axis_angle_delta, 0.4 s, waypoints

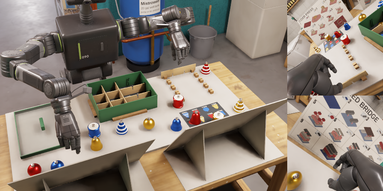R 731 -228 964, 4 0 -100, 100 0 4, 17, tips 15 25 124, 15 69 126, 7 43 74, -10 41 66, -21 39 60. L 378 349 974, 5 -1 -100, -100 -2 -5, 17, tips 15 -25 124, 15 -70 125, 6 -43 74, -10 -40 66, -21 -40 59. Base. Camera 1575 -297 1852, -72 28 -63, 37 93 -1

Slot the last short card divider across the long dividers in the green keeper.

right position: 0.0 0.0 0.0; gripper: 1.6; index: 0.0 0.0 0.0; middle: 0.0 0.0 0.0; ring: 0.0 0.0 0.0; little: 0.1 0.0 -0.1
left position: -0.4 1.5 -2.0; rotation: 0.09 0.05 0.99 4.4; gripper: 1.7; thumb: 0.0 0.0 0.0; index: 0.0 0.0 0.0; middle: 0.0 0.0 0.0; ring: 0.0 0.0 0.0; little: 0.0 0.0 0.0
base: 0.0 0.0 0.0
